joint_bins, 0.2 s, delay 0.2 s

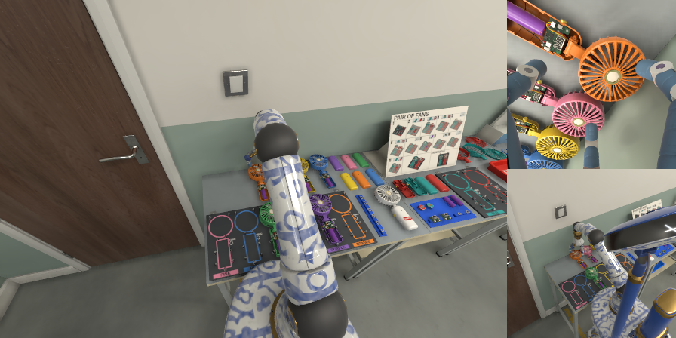R joints -6 48 -17 72 13 61 -12, 645 -39 80, 0 -1 -100, 100 0 0, 106, tips 0 -61 147, 53 30 147, -53 30 147. Torso joints 503. Base. Camera 41 135 730, 67 -14 -73, -20 -98 0

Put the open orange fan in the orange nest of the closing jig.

127 130 128 125 128 129 129 191 128 128 128 128 128 128 128 128 128 128 128 128 128
